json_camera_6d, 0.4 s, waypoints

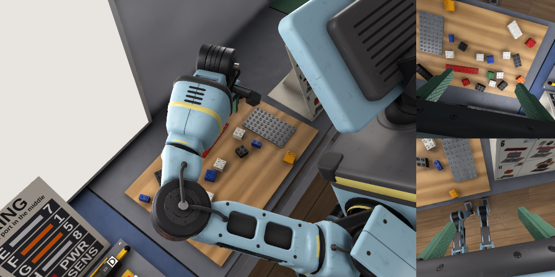R 349 -152 983, 6 55 83, 61 -68 41, 110. L 30 -39 897, 6 55 83, -61 68 -41, 110. Base. Camera 1741, -6 -55 -83
{"right": {"position": [0.349, -0.152, 0.983], "rotation": [-0.794, -0.480, 0.373, 0.606, -0.681, 0.411], "gripper": 0.110}, "left": {"position": [0.030, -0.039, 0.897], "rotation": [0.794, 0.479, -0.374, -0.605, 0.682, -0.411], "gripper": 0.110}, "base": [0.000, 0.000, 0.000]}

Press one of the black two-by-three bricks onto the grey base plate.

{"right": {"position": [0.352, -0.158, 0.991], "rotation": [-0.801, -0.471, 0.368, 0.595, -0.688, 0.416], "gripper": 0.110}, "left": {"position": [0.025, -0.034, 0.903], "rotation": [0.812, 0.458, -0.361, -0.581, 0.696, -0.422], "gripper": 0.110}, "base": [0.000, 0.000, 0.000]}
